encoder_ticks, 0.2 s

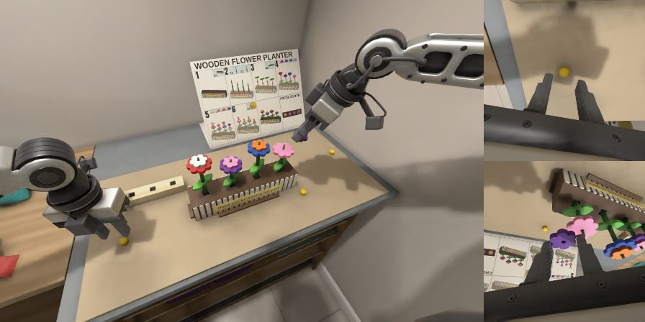R joints 116 66 -114 111 -81 60 -1, 469 -245 1011, 32 30 -90, -69 72 -1, 35. L joints 98 54 -114 120 86 -72 60, 371 211 885, 0 0 -100, -9 -100 0, 34. Torso joints 411. Base. Head -13 44. Camera 120 -18 1288, 70 -16 -69, -22 -98 0
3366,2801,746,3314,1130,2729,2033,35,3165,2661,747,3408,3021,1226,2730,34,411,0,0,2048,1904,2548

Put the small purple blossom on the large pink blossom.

3391,2809,734,3338,1154,2739,2008,25,3168,2661,749,3409,3024,1223,2730,34,409,0,0,2048,1903,2548
